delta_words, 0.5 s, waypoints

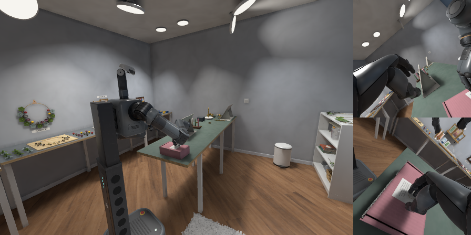R -18 542 1328, 6 100 -3, -80 7 59, 26, tips 16 25 124, 25 68 125, 6 68 125, -14 68 121. L -180 383 1392, 43 69 58, -41 72 -55, 45, tips 17 -16 124, 26 -77 125, 6 -77 125, -15 -77 121. Base. Camera 649, -1 20 98, 100 4 0

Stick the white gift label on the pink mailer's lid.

R left 4 up 3 near 5 tipaway 0 open 1t500500500i500500500m500499500r500500500 L left 8 up 12 away 14 tipnear 1 tipleft 1t500500500i500500501m500500500r500500500 B500500500
